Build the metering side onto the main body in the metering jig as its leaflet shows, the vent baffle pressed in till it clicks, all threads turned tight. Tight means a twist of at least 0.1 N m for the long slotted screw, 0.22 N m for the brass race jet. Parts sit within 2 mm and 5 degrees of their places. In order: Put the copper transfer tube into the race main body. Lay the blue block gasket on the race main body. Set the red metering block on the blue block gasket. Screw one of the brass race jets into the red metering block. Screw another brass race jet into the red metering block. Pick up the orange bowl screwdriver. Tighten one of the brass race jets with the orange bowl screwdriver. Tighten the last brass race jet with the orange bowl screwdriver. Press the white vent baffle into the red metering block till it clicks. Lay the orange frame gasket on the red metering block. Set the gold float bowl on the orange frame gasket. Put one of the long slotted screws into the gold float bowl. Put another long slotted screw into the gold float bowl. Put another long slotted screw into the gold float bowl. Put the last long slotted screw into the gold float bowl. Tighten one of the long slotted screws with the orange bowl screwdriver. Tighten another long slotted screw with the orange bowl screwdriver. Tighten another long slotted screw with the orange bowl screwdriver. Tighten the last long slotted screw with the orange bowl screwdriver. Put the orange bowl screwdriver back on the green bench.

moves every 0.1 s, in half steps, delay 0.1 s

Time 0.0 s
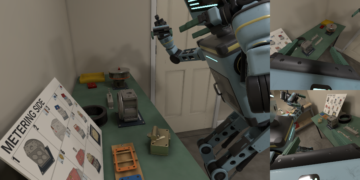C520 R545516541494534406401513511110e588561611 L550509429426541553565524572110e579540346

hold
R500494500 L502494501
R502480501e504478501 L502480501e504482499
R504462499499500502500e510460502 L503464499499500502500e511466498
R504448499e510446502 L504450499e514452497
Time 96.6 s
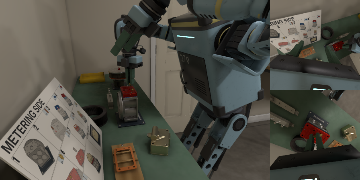C520 R494564444500600500583500444009e490497520 L488519378440577524538500593075e581500322

R500500500500500500500
R500500500
hold
hold
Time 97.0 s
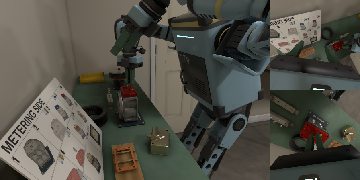C520 R494564444500600500583500445009e490497520 L488519378440577524538500593075e581500322

hold
R500502502
R502504504
R502508504
R502508504
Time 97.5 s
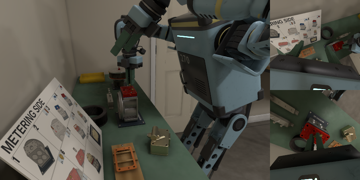C520 R494565444500600500583500444009e490498521 L488519378440577524538500593075e581500322

R502508506
R502508506
R502510506
R502508504
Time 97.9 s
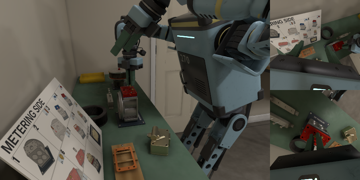C520 R494567446500600500583500444009e489498522 L488519378440577524538500593075e581500322

R502508504
R502510502
R502510500
R500500500
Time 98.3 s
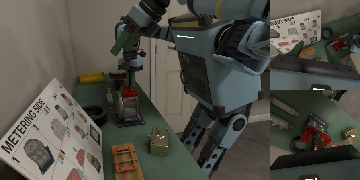C520 R495568446500600500583500444009e489499522 L488518378440577524538500593075e581500322

hold
hold
hold
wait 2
R500494498
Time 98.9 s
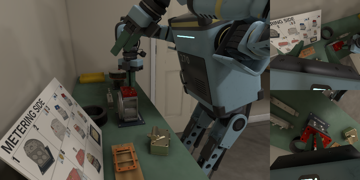C520 R495568446500600500583500444009e489499522 L488519378440577524538500593075e581500322

R500486498
R496480494
R493480490
R495488492
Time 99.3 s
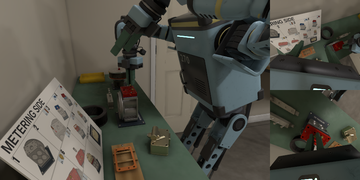C520 R494564445500600500583500444009e490498522 L488519378440577524538500593075e581500322

hold
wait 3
R500502500
R502506502
R504510504
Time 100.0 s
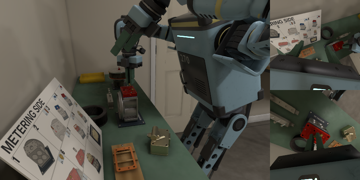C520 R494564444500600500583500444009e490498521 L488519378440577524538500593075e581500322

R504510504
R502510504
R502510504
R504510504
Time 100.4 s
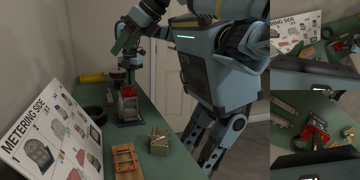C520 R494566445500600500583500444009e489499522 L488519378440577524538500593075e581500322

R502510504
R500510502
R500512500
R500500500
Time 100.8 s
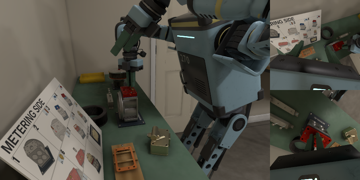C520 R495568446500600500583500444009e489500522 L488518378440577524538500593075e581500322

hold
hold
hold
hold
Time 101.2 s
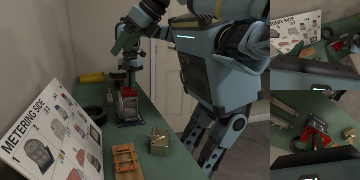C520 R495568446500600500583500444009e489500522 L488519378440577524538500593075e581500322

hold
R500494500
R500488498
R497482492
R493480490
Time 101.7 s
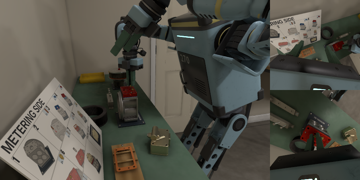C520 R494566445500600500583500444009e489499522 L488519378440577524538500593075e581500322

R495486492
hold
hold
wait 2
R500502502
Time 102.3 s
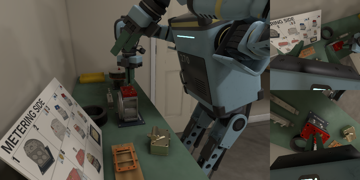C520 R494564444500600500583500444009e489498521 L488519378440577524538500593075e581500322

R502506504
R502510504
R502510504
R502510504
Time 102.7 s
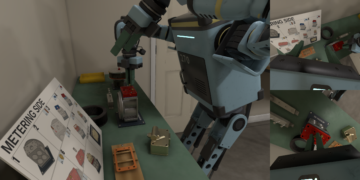C520 R494566445500600500583500444009e489499522 L488519378440577524538500593075e581500322

R504510504
R504510504
R502510504
R500512502
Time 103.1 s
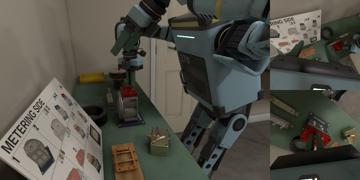C520 R495568446500600500583500444009e489500523 L488519378440577524538500593075e581500322

R500512500
R500500500
hold
hold
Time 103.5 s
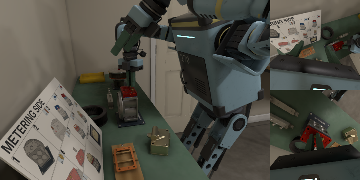C520 R495568446500600500583500444009e489500523 L488519378440577524538500593075e580500322

hold
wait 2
R498494500
R498488498
R496482494
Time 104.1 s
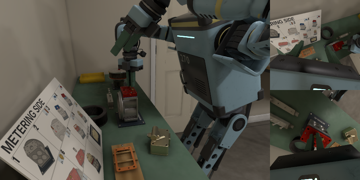C520 R494567446500600500583500444009e489499523 L488519378440577524538500593075e581500322

R495480490
R495486492
hold
hold
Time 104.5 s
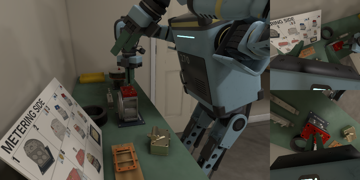C520 R493564444500600500583500444009e489498521 L488519378440577524538500593075e581500322

R500500500
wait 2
R500502500
R502506502
R504510504
R504510504
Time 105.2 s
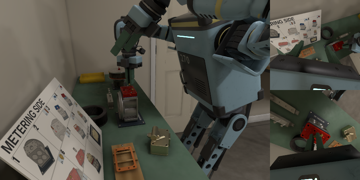C520 R494565445500600500583500444009e489499522 L488519378440577524538500593075e581500322

R506508504
R506508504
R504510504
R502510502
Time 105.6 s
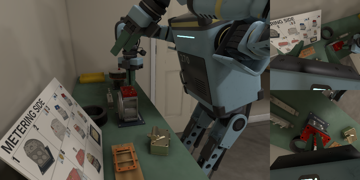C520 R495567446500600500583500444009e489500522 L488519378440577524538500593075e581500322

R500512502
R500512500
R500500500
hold
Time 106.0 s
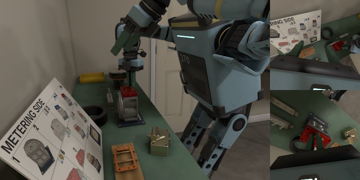C520 R495568446500600500583500444009e489500522 L488518378440577524538500593075e581500322

hold
hold
hold
hold
R500494500
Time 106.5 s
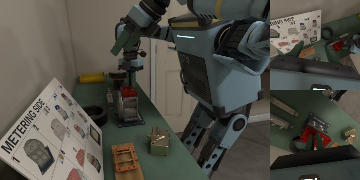C520 R495568446500600500583500444009e489500522 L488519378440577524538500593075e581500322

R498488498
R494482494
R495480490
R497486492
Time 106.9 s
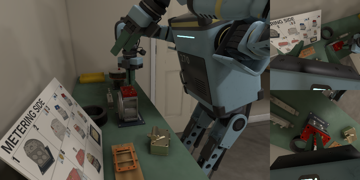C520 R494565445500600500583500444009e489499522 L488519378440577524538500593075e581500322

hold
hold
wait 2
R500502500
R500506502
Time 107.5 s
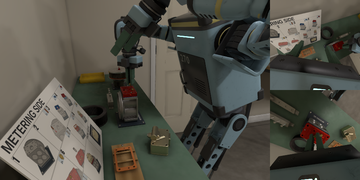C520 R494564444500600500583500444009e489499521 L488519378440577524538500593075e581500322

R502510504
R502510506
R502510506
R502510504
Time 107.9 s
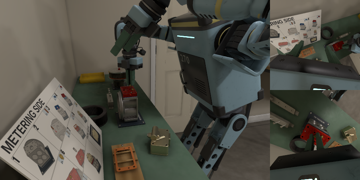C520 R494566445500600500583500444009e489500522 L488519378440577524538500593075e581500322

R502510502
R502510502
R500510502
R500510500
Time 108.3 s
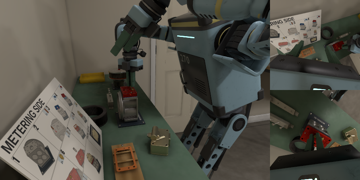C520 R495568446500600500583500444009e489501523 L488519378440577524538500593075e581500322

R500500500
hold
hold
hold
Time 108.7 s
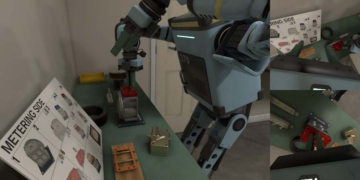C520 R495568446500600500583500444009e489501522 L488519378440577524538500593075e580500322

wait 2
R500494500
R498488498
R494482494
R493480490
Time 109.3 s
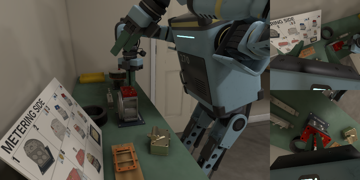C520 R494566446500600500583500444009e489500522 L488519378440577524538500593075e581500322

R497486492
hold
hold
hold
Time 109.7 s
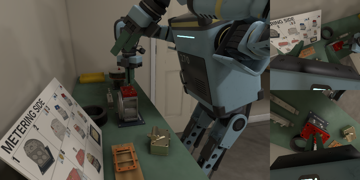C520 R494564444500600500583500444009e489499521 L488519378440577524538500593075e581500322

hold
R500502500
R500506502
R502510506
R504510506
R504510506
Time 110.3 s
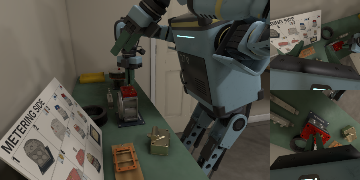C520 R494565445500600500583500444009e489500522 L488519378440577524538500593075e581500322

R504510506
R504510504
R502510502
R500510502
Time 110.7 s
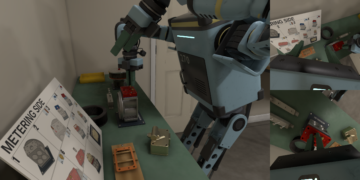C520 R495567446500600500583500444009e489501523 L488519378440577524538500593075e581500322

R500512500
R500500500
hold
hold
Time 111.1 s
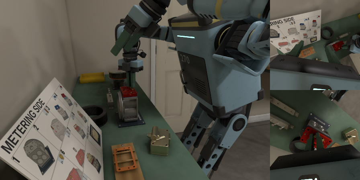C520 R495568446500600500583500444009e489501523 L488519378440577524538500593075e580500322

hold
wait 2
R500492500
R500486498
R496480494
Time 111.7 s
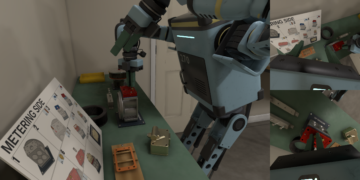C520 R495567446500600500583500444009e489501523 L488519378440577524538500593075e581500322

R493478490
R495486492
R498494496
hold
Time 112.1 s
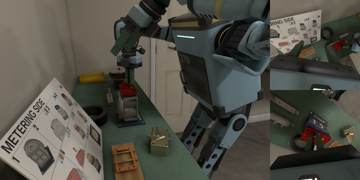C520 R494564445500600500583500444009e489500521 L488519378440577524538500593075e581500322

hold
hold
R502498502
hold
hold
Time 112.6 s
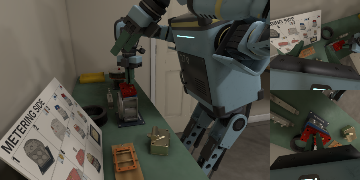C520 R494564445500600500583500444009e489500522 L488519378440577524538500593075e581500322

R500500502
R500502502
R502502502
R502502502
